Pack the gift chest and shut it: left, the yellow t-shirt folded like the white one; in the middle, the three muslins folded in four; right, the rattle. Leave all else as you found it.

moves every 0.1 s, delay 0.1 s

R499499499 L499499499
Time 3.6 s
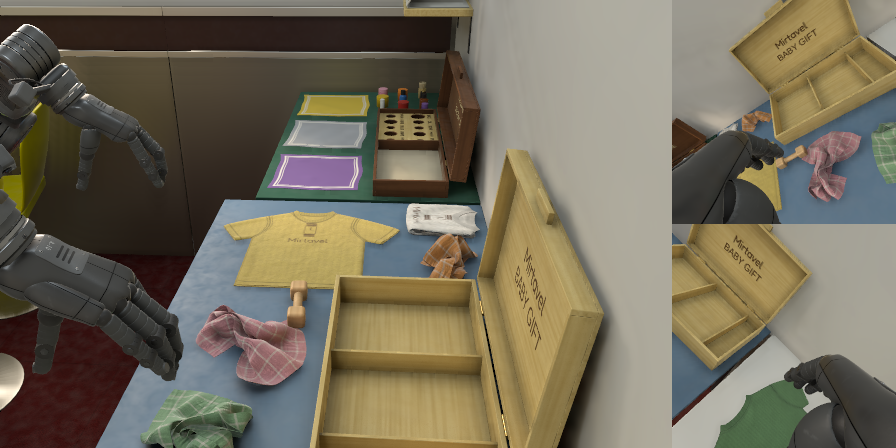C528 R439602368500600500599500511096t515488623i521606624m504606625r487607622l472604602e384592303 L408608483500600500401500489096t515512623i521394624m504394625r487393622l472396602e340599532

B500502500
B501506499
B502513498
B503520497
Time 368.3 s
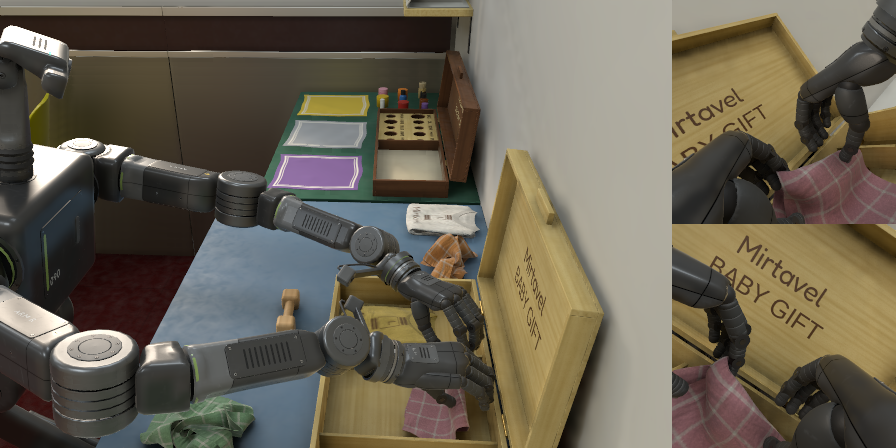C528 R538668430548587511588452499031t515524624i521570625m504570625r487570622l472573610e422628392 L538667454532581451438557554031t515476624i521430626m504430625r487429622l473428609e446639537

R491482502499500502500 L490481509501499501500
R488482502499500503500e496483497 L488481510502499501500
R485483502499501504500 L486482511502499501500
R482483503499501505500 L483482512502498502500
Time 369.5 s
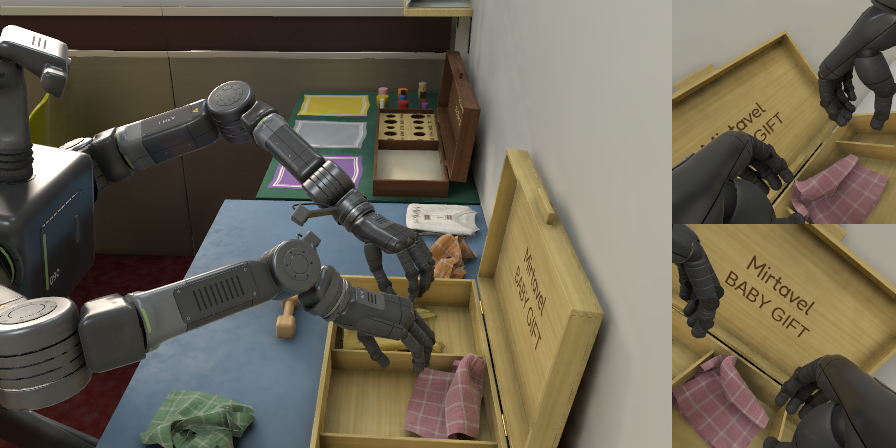C528 R513654432525597505597475497031t515524624i521570625m504570625r487570622l472573610e413612384 L518651468527590465428543555031t515476624i521430626m504430625r487429622l473428609e443605561

R487498502499501505500 L488498507502499502500
R493498502 L493498504
hold
hold
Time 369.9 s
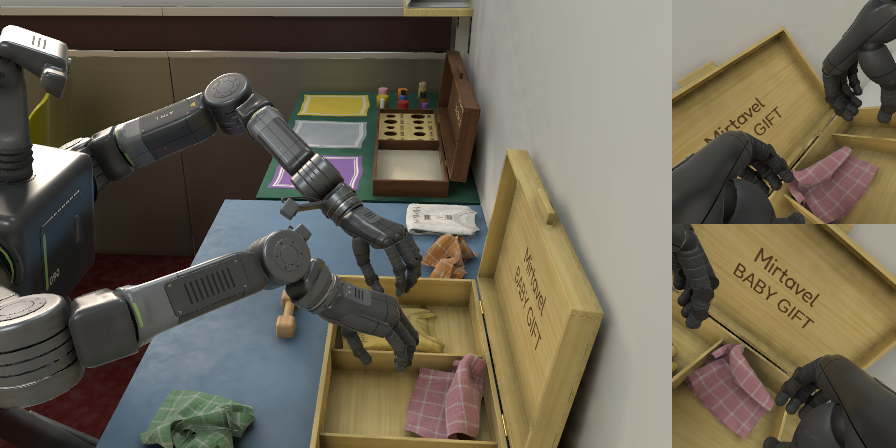C528 R509654432520598504598480496031t515524624i521570625m504570625r487570622l472573610e411610383 L514651471525591468426540555031t515476624i521430626m504430625r487429622l473428609e441602564

L499499501
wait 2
R502502504499500499500t500506500i500496500m500495500r500494500l500495500 L497498504501500500500
R506505507499501498500i500490500m500490500l500489500 L494497508501500501500
R511509511498502497500t500505500i500490500m500495500r500494500l500495500 L491495514501500501500
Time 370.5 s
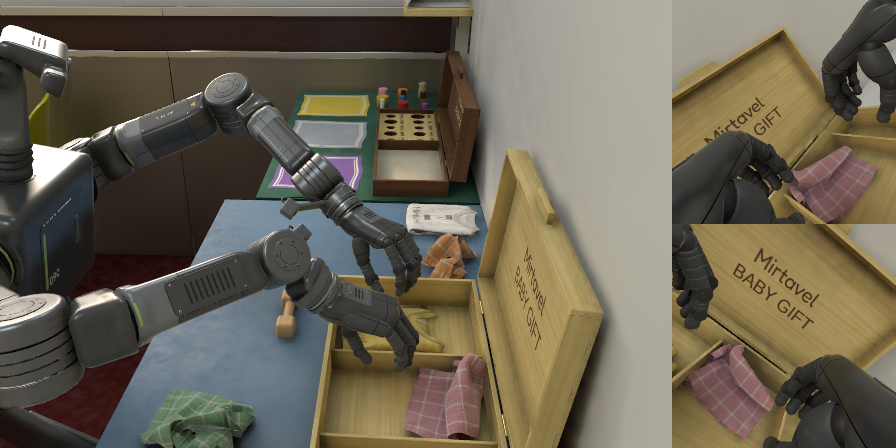C528 R509654432520598504598480496029t515525624i521569625m504569625r487569622l472572610e412610383 L514651471525591468426539555031t515476624i521430626m504430625r487429622l473428609e441602565

R515513515498502496500t500505500i500496500m500495500r500494500l500495499 L488493519501500502500
R517519518498503495500t500504500i500498500 L485491522502500503500e491489518
R519523518498503495500t500501500i500501500m500499500 L481492523503500503500e489487519
R518526517498502496500t501507498i500495499m500498499l500499500e520512522 L479492523503499503500
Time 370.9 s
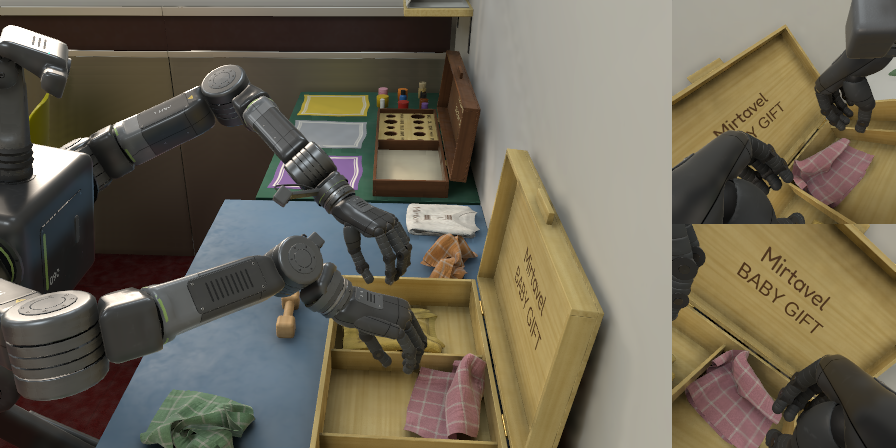C528 R517661439526597500596474493013t515532625i521561625m504560625r487560622l472563609e420614391 L509648479522593471425535556031t515476624i521430626m504430625r487429622l473428609e437597574

R516527514498502497500t500502500i500499500m500499500 L478493522503499504500
R514528511t500506499i500498500m500498500 L478493519504499505500
R512531508t501511497i500496499m500497499 L477495517504499506500
R510528506500500499500t500498500i500501500m500501500 L478495514504498506500
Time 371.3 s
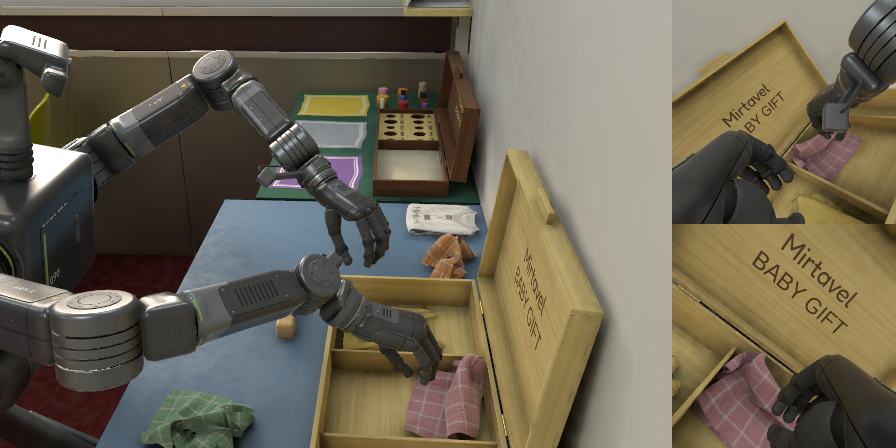C528 R523672444529596497595471492008t515536624i521559625m504559625r487560622l472562609e425618397 L501646487518595475423529556031t515476624i521430626m504430625r487429622l473428609e433594580

R507524504i500502501 L481496511504497505500
R504518502t499493502m500502501 L485497507503497504500
R501512501 L489498504502498503500
R500506501 L494499502
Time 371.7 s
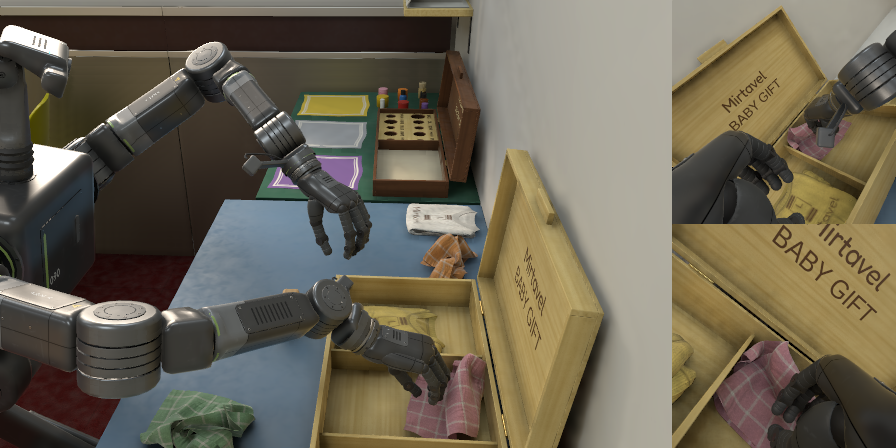C528 R527683445529596497595470492010t515535624i521559626m504560625r487560622l472562609e428626401 L492645492511597481419520554031t515476624i521430626m504430625r487429622l473428609e429591584

hold
hold
hold
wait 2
R499498499
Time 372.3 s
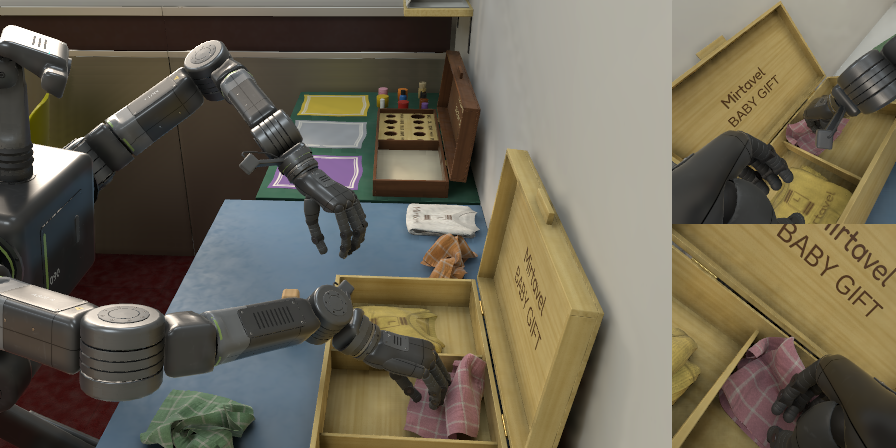C528 R527685446530596497595470492010t515534624i521559626m504560626r487560622l472562609e428626401 L491645493510598481418519554031t515476624i521430626m504430625r487429622l473428609e429591584

R499498498
hold
R499498500
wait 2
R499500500
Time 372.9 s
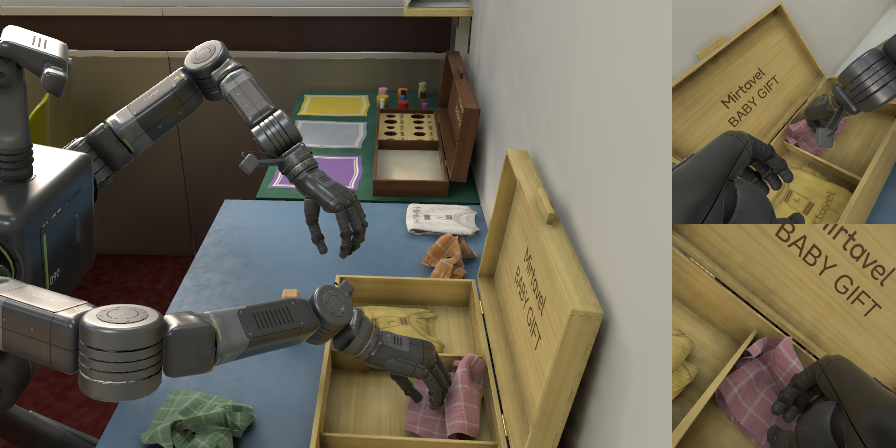C528 R527684445530596497595470492010t515534624i521559626m504560626r487560622l472562609e428626401 L491645493510598481418519554031t515476624i521430626m504430625r487429622l473428609e429591584

R499502501
R499503501
R499502501
R499499500
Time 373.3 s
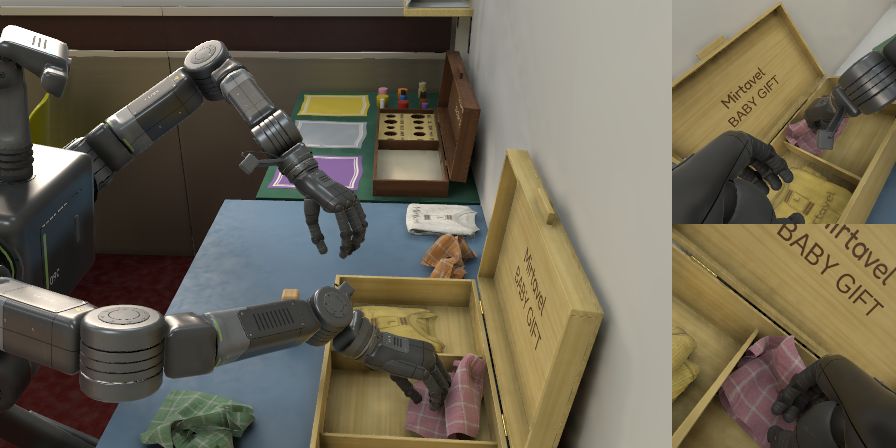C528 R527685446530595497595470492010t515535624i521559626m504560626r487560622l472562609e428626401 L491645493511598481418519554031t515476624i521430626m504430625r487429622l473428609e429591584

Rt500499500
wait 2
Rt501499501
hold
R498499500
R493499498t500498500
R487499497t500498500
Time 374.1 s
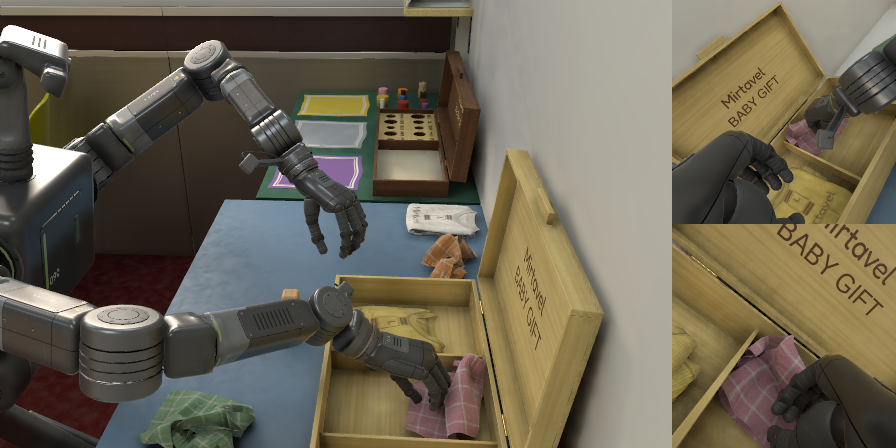C528 R527685445530596497595470492009t515535625i521559626m504560626r487560622l472562609e428626401 L491645493510598481418519554031t515476624i521430626m504430625r487429622l473428609e429591584

R483499497
R483499497t500498500
R483499497
R483499497
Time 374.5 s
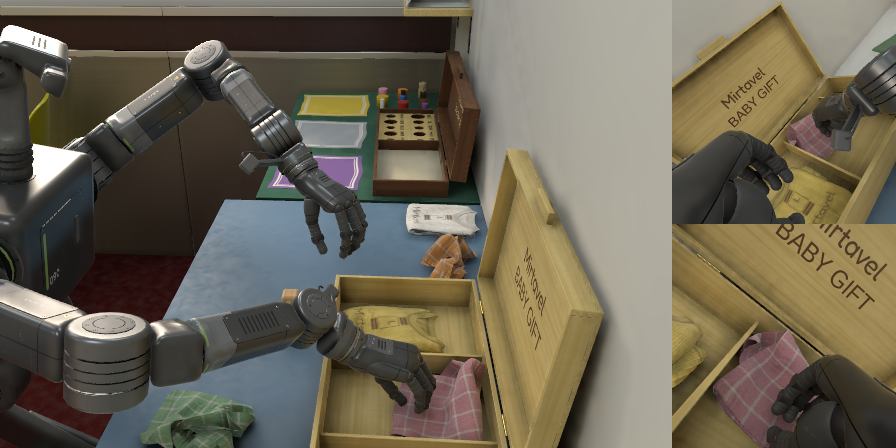C528 R519685444530595497595470492011t515534624i521559626m504560626r487560622l472562609e424626395 L491645493510598481418519554031t515476624i521430626m504430625r487429622l473428609e429591584

R483499497
R483499497
R483499497
R483499497
